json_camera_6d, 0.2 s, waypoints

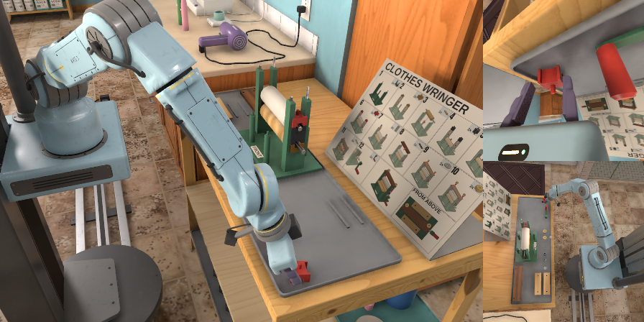R 97 188 776, 41 72 55, -6 -58 81, 47. Base. Camera 644, 1 -81 -58
{"arm": {"position": [0.097, 0.188, 0.776], "rotation": [-0.908, 0.368, 0.198, -0.060, -0.584, 0.809], "gripper": 0.047}, "base": [0.000, 0.000, 0.000]}

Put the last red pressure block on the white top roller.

{"arm": {"position": [0.097, 0.193, 0.778], "rotation": [-0.909, 0.364, 0.204, -0.052, -0.584, 0.810], "gripper": 0.025}, "base": [0.000, 0.000, 0.000]}
